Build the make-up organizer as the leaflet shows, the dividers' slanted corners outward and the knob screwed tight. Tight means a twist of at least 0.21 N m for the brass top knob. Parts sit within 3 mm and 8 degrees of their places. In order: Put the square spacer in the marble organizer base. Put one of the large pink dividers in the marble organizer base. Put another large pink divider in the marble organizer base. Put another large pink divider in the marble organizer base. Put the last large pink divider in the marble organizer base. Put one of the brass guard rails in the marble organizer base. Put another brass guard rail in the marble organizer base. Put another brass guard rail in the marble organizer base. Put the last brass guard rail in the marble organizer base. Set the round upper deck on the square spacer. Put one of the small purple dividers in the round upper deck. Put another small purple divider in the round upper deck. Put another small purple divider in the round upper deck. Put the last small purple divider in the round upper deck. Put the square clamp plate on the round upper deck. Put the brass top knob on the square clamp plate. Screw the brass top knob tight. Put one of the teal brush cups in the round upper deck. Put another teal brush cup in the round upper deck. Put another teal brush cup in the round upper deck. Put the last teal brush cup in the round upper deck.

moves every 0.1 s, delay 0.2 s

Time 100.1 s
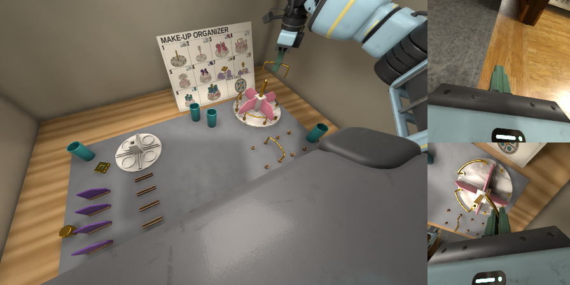C556 R558577388499600499540502592005e598531321 L470725138535557426409500457000e430619184 E475556

R497550516501495500500
R499539507
R501526502e498508500
R501515500
hold
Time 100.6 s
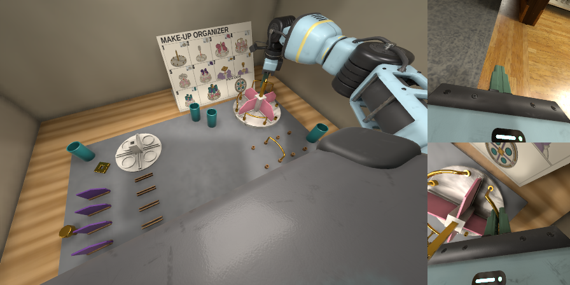C556 R556602398499600499529501596005e584541326 L470725138535557426409500457000e430619184 E475556

hold
hold
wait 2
R500502500500500499500
R500504499
R500505499501499499500
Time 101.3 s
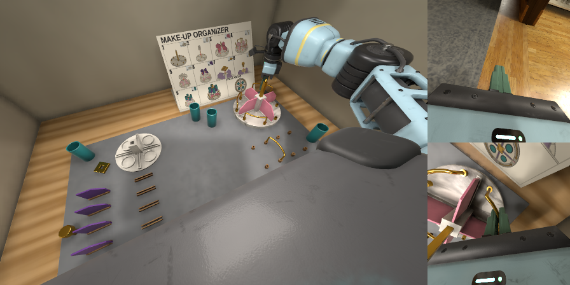C556 R556604398499600500529500596005e584542326 L470724138535557426409500457000e429619184 E475556

R500505499
R500505500500500500500
R500505500
R499505500
R500505500
